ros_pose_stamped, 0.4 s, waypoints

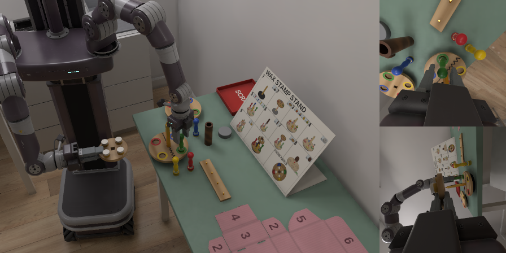R 449 164 168, -13 99 0, -1 0 -100, 11. L 354 458 110, 0 -1 -100, 64 -77 1, 40. Base. Camera 1444 370 1279, -70 8 -71, 11 99 0
right_pose: {position: {x: 0.4492, y: 0.1640, z: 0.1680}, orientation: {x: -0.706, y: -0.044, z: 0.048, w: 0.705}}
right_gripper: {position: 0.0109}
left_pose: {position: {x: 0.3535, y: 0.4575, z: 0.1097}, orientation: {x: 0.941, y: 0.338, z: 0.001, w: 0.004}}
left_gripper: {position: 0.0396}
base: {forward: 0.0000, left: 0.0000, turn_left: 0.000}

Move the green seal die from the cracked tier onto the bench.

right_pose: {position: {x: 0.4492, y: 0.1640, z: 0.1681}, orientation: {x: -0.706, y: -0.044, z: 0.048, w: 0.706}}
right_gripper: {position: 0.0000}
left_pose: {position: {x: 0.3534, y: 0.4576, z: 0.1095}, orientation: {x: 0.941, y: 0.338, z: 0.000, w: 0.004}}
left_gripper: {position: 0.0000}
base: {forward: 0.0001, left: 0.0000, turn_left: 0.000}
